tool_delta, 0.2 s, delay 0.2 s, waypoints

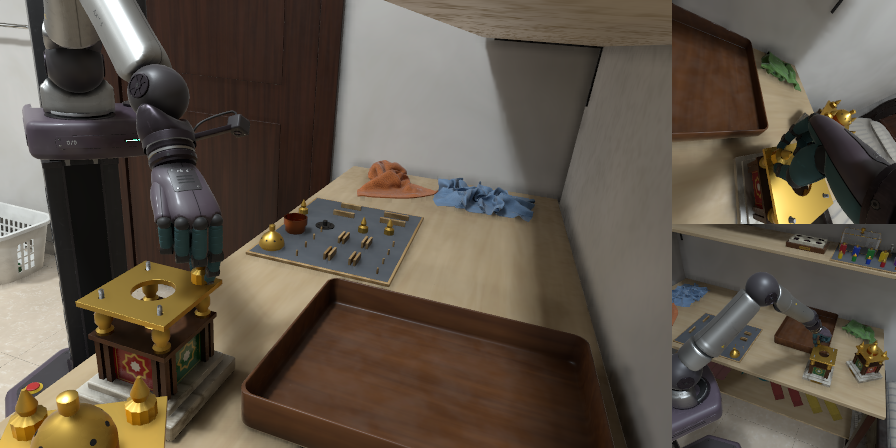R -153 298 562, 0 100 -1, 53 -1 -85, 9, tips 12 31 124, 20 64 125, 7 45 70, -10 42 62, -21 41 55. Camera 472, 3 37 93, 100 -8 0

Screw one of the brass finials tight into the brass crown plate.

R499500500501499499503t504496499i495504499m500500499r500500500l500500500
